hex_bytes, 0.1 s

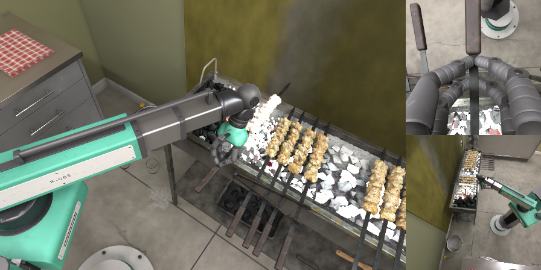R 82 801 498, -25 91 -34, -80 1 60, 0, tips 19 -5 145, 18 9 146, -18 8 146, -18 -7 146. Camera 1785, 2 80 60, 100 -2 0

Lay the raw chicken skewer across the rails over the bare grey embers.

8008838007FD806810FFF800800800800800800800800800800800800
